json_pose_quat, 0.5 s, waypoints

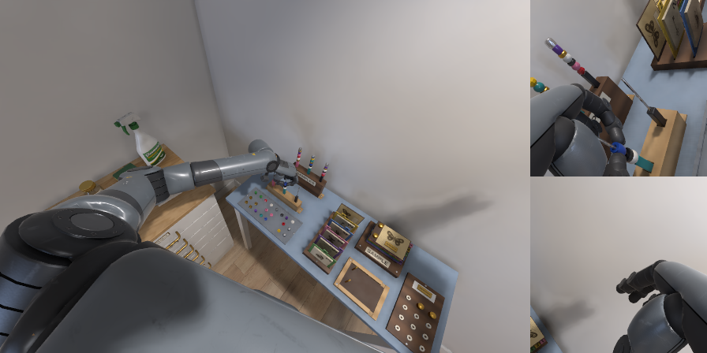R 421 -435 1375, 0 0 -100, 100 0 0, 96, tips 17 -13 122, 29 106 123, 6 107 125, -18 107 121. L 575 116 917, 0 0 -100, -49 87 0, 1, tips 17 -33 107, 25 -56 109, 6 -44 66, -13 -42 58. Base. Head 22 53. Camera 119 28 1573, 56 23 -80, 37 -93 0
{"right": {"position": [0.421, -0.435, 1.375], "rotation": [0.000, -0.707, -0.708, 0.000], "gripper": 0.096, "thumb": [0.017, -0.013, 0.122], "index": [0.029, 0.106, 0.123], "middle": [0.006, 0.107, 0.125], "ring": [-0.018, 0.107, 0.121]}, "left": {"position": [0.575, 0.116, 0.917], "rotation": [0.002, -0.256, 0.967, 0.001], "gripper": 0.001, "thumb": [0.017, -0.033, 0.107], "index": [0.025, -0.056, 0.109], "middle": [0.006, -0.044, 0.066], "ring": [-0.013, -0.042, 0.058]}, "base": [0.000, 0.000, 0.000], "head": [0.382, 0.922]}

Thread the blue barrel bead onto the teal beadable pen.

{"right": {"position": [0.421, -0.436, 1.374]}, "left": {"position": [0.576, 0.116, 0.912], "rotation": [0.004, -0.256, 0.967, 0.001], "gripper": 0.000, "thumb": [0.018, -0.037, 0.106], "index": [0.025, -0.053, 0.107]}}
